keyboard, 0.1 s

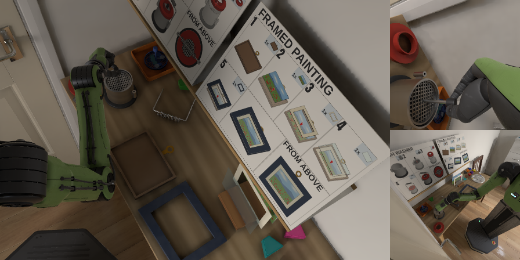R -187 1107 793, 55 77 31, -49 0 87, 4, tips 15 33 124, 16 58 125, 6 45 63, -10 43 56. Base. Camera 1257, 5 88 46, 100 -6 0

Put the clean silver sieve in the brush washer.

> f12 q1 x4
